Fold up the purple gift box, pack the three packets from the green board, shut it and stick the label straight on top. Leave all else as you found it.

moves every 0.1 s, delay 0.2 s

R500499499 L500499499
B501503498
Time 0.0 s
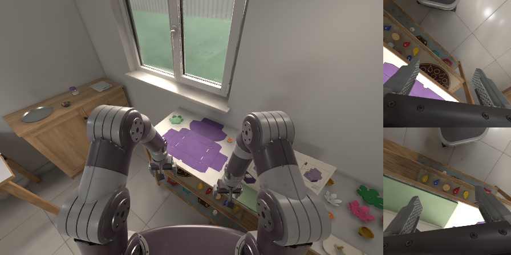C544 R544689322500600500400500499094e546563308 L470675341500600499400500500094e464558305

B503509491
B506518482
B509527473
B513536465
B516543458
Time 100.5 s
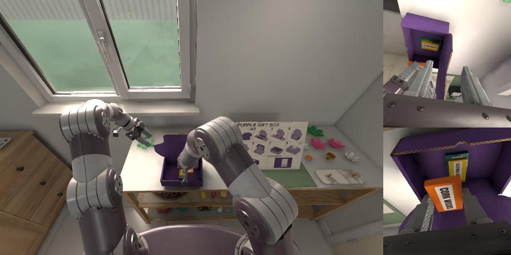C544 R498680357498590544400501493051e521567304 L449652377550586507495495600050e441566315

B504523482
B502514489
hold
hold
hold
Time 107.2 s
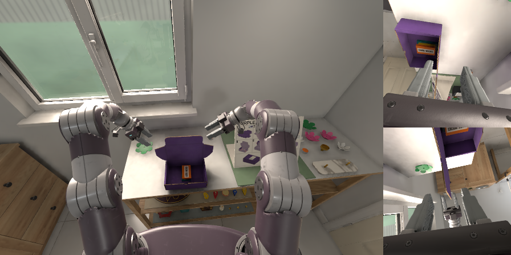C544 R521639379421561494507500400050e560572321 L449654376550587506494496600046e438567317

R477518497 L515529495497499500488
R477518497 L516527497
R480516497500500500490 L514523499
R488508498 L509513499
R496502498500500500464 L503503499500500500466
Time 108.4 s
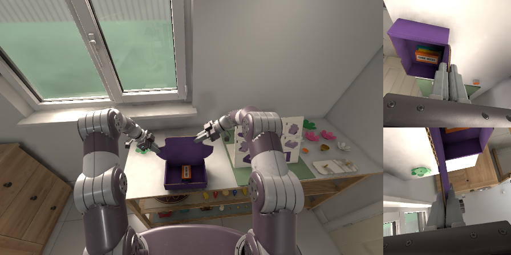C544 R507650378421561494507500400006e553576323 L458671374550587503493501600006e441573322

R501502486545500503500
R501505487548500503500
R502508490551499503500
R502510492552500503500e504530496 Le498502502
R501512494553500503500
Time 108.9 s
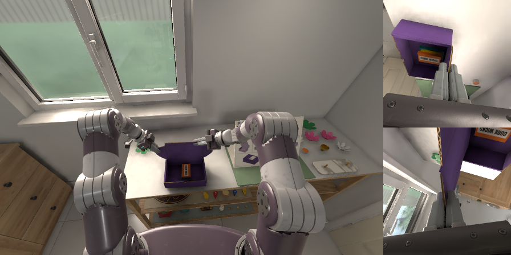C544 R507652373418541539504573432006e555570312 L458671374549587504493500600006e441573323

R501513496555500503500
R501514499556501503500
R501513502556501503500
R501510501541502503500
R501504499518502502500
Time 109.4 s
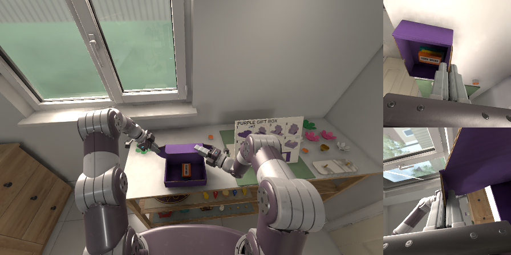C544 R507659371416483552498596528006e556604319 L458671374549587504493500600006e441573323

R501496497489500500500
R501490496463500499500
R500486497450500498500
R500485499446499497539
R500487501451499497500
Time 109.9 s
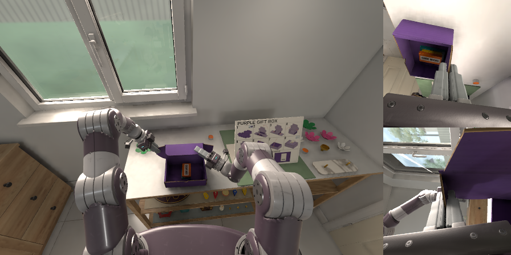C544 R508657371417502556500600498006e556591316 L458670374550586503493501600006e441573323

R500489503460500498500
R507489500473500499500
R519487493486499499500
R526486490493499499500
R525487491494499500500
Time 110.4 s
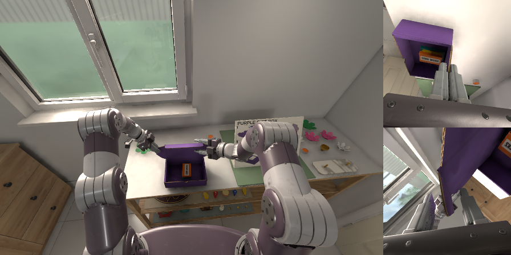C544 R512651370418539542504578437045e557570308 L458671374550587503493501600006e441573322

R523487493493499500500
R522487494492500500500
R524491500486501495500
R528496508476503488500
R530501515470505484500
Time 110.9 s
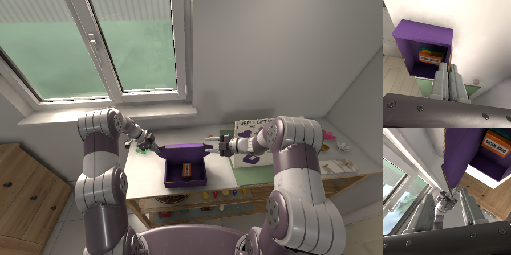C544 R525645368420549536506565425045e563563304 L458671374550587503493501600006e441573323

R529506519468505482500
R524513520467505481500
R517520521468506481500
R505524515477504486500
R493526505490502493500
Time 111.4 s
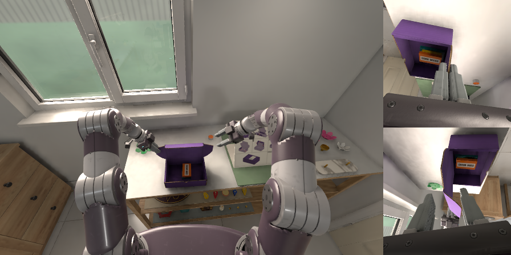C544 R539650378445583503509509401045e562568317 L458671374550587503493501600006e441573322

R485527498
R484526495500500500488
R485525496
R485525498
R489519499
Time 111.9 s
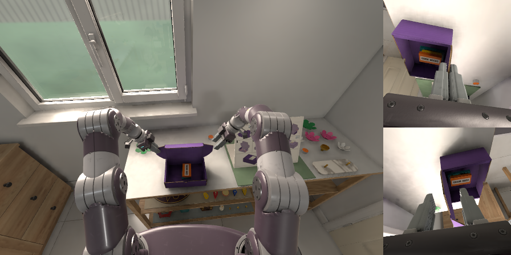C544 R533664380450587496507499400033e558577324 L458670374550587503493501600006e441573322

R496507499501500500466
hold
R501498498500500500500
hold
hold
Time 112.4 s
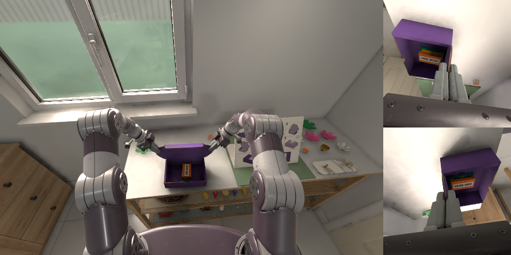C544 R530670379450587496507500400006e556579325 L458671374550587503493501600006e441573322

hold
R500499499
hold
R499499493504509501500 L502499493504491499500
R498500484510523502500 L504500485511477498500
R497500477511532503500 L506500478512468498500
R496501477508535503500e497485483 L508501478508464498500e511482474
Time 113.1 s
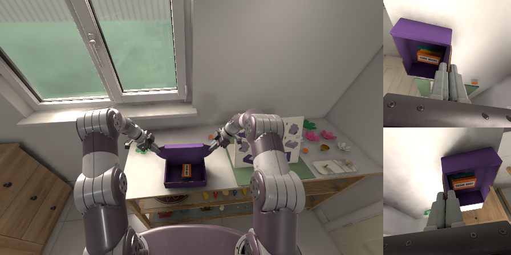C544 R530670377449586505497504400006e557573319 L458671372550586512483496598006e441568317

R495503481506535504500e495488493 L509503482506465496500e515492477
R494505484506533505500 L510505485506468495500
R494505485507531505500 L510505485507470495500
R493505485507531506500 L510505485508470494500
R493505486506531506500 L510505486508469493500
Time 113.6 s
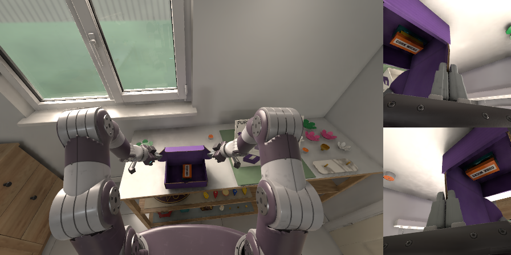C544 R527671367460576552433514427006e551564309 L462671363531576556423486562006e448562305

R492505488506529508500 L510505489507470493500
R492505490505528509500 L511506492506472492500
R492505493504528509500 L511505494505473491500
R492504495504528509500 L511505495505473491500
R492504497504527509500 L510504498505474491500
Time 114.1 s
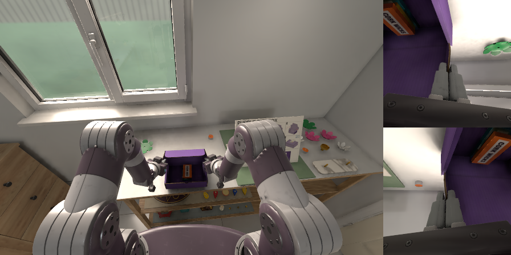C544 R522674363484565574403505475006e537569304 L467674358504565576401495510006e463568303

R492504501505523509500 L509505502505477491500
R495508504510514506500 L507509505511485494500
R498512505517505503500 L503513505517495499500
R499514507520499501500 L500516506519501502500
R500515508521497499500 L499517507520503503500
